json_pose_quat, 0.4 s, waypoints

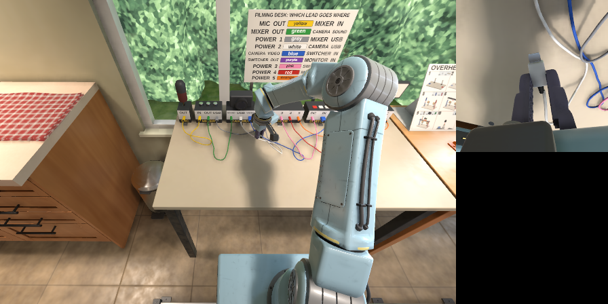R 623 60 885, 8 5 -100, 60 -80 1, 16. Base. Head 0 49. Camera 18 185 1469, 66 0 -75, 0 -100 0
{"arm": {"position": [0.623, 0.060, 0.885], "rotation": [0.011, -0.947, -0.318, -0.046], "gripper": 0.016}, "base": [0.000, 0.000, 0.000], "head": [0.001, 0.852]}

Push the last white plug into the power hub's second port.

{"arm": {"position": [0.700, -0.009, 0.871], "rotation": [0.003, -0.988, -0.059, -0.142], "gripper": 0.000}, "head": [-0.001, 0.851]}
